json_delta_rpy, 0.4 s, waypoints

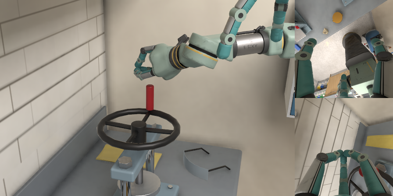R 786 -384 397, 79 -46 -41, -35 21 -91, 1, tips 0 -10 146, 7 3 147, -7 3 146. L 454 0 586, 0 0 -100, 0 -100 0, 142, tips 0 82 147, 71 -41 147, -71 -41 147. Camera 482 548 724, 27 -88 -39, -96 -29 0

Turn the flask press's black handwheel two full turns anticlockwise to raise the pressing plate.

{"right": {"position": {"x": 0.0, "y": -1.1, "z": -56.1}, "rotation": {"roll": -0.2, "pitch": 0.3, "yaw": -0.6}, "grip": 0.00, "thumb": {"thumb_x": 0.0, "thumb_y": 9.0, "thumb_z": -3.1}, "index": {"index_x": -11.0, "index_y": -5.8, "index_z": -5.0}, "middle": {"middle_x": 11.0, "middle_y": -5.7, "middle_z": -5.0}}, "left": {"position": {"x": -0.4, "y": -0.1, "z": -0.2}, "rotation": {"roll": 0.0, "pitch": -0.1, "yaw": 0.0}}}
